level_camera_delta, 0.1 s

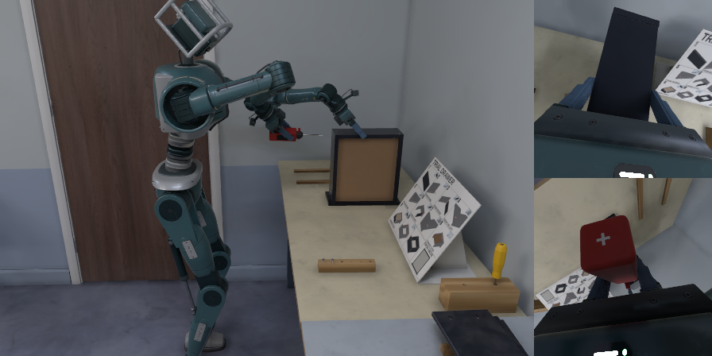R 89 524 1820, 68 69 25, 3 -36 93, 42. L 371 524 1842, 67 75 0, 1 -1 -100, 95. Base. Camera 829, 0 36 93, 100 1 0

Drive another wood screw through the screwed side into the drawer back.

R507506483507511512490 L499500498500501502490 B500500500
